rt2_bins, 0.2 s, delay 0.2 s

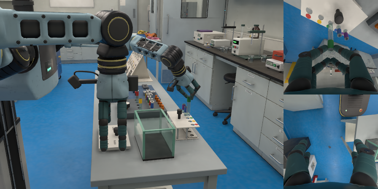R 350 -384 279, 0 0 -100, 0 100 0, 112, tips 19 -66 131, 19 66 131, -19 66 131, -19 -66 131. L 666 169 175, 48 33 -81, -56 83 0, 11, tips 19 13 131, 19 -14 131, -19 -7 128, -19 7 129. Base. Camera 375 -918 540, 6 95 -32, 100 -7 0

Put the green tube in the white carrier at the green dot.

0 128 128 128 128 128 128 0 128 128 128 128 128 128 128 128 128 128 128 128 128 128 120 128 128 128 255 128 128 128 128 128 128 128 128 128 128 128 128 128 128 128
